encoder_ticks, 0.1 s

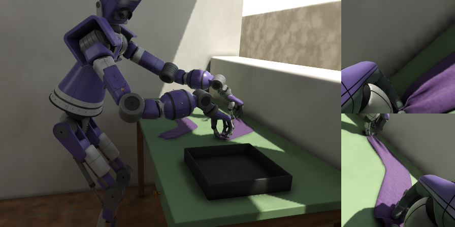R joints 58 28 -33 84 44 -56 -8, 598 -134 813, 8 5 -100, 84 53 10, 13, tips 16 37 121, 21 63 124, 4 68 124, -12 66 122. L joints 80 13 -45 45 22 -55 35, 709 169 812, 0 0 -100, -99 -15 0, 0, tips 16 -37 121, 17 -55 122, 6 -43 69, -10 -40 61. Torso joints 439. Base. Camera 460 -1277 1230, -8 96 -27, 100 8 1
2703,2361,1668,2999,2550,1407,1961,13,16,37,121,21,63,124,4,68,124,-12,66,122,2958,2200,1533,2565,2301,1421,2446,0,16,-37,121,17,-55,122,6,-43,69,-10,-40,61,439,0,0,2048

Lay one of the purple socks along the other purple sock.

2707,2356,1667,2989,2551,1411,1957,6,16,42,120,21,59,124,4,65,124,-12,63,122,2958,2197,1532,2558,2301,1425,2444,0,16,-43,120,17,-49,121,6,-43,66,-10,-40,58,439,0,0,2048
